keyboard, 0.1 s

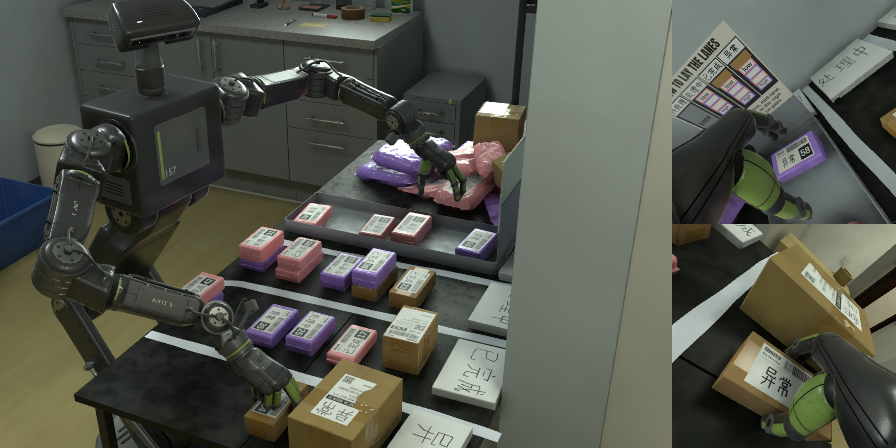R -133 1051 1288, 7 100 -3, 90 -8 -44, 60, tips 15 9 125, 24 83 125, 6 83 125, -10 43 56, -22 42 51. L 252 891 1941, 7 100 -3, -87 8 49, 88, tips 15 5 125, 24 -98 126, 7 -98 125, -10 -40 66, -21 -39 59. Base. Camera 1073, -1 45 89, 100 2 0

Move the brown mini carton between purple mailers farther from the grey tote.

R> x15 thumb 0 -8 2 index 1 5 1 middle 0 4 2 L> a1 f1 w2 x1 thumb 0 -1 0
